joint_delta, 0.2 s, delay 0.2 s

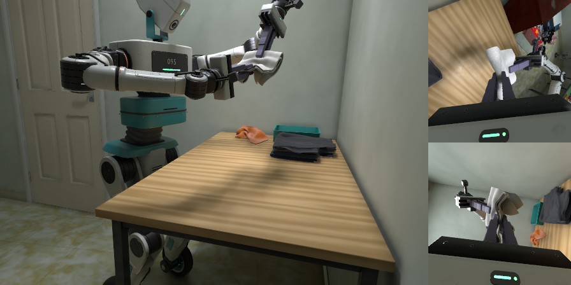R joints 78 48 -86 96 15 40 -21, 501 7 1152, 7 98 20, 2 20 -98, 12. L joints 106 26 -65 65 115 -103 49, 510 77 1201, -3 -50 -86, -6 -86 51, 12. Torso joints 344. Base. Camera 997 -857 1120, -58 79 -22, 80 59 2

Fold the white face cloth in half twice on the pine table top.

R669529382513426493643494 L466543500544528549490495 T498 B500500500
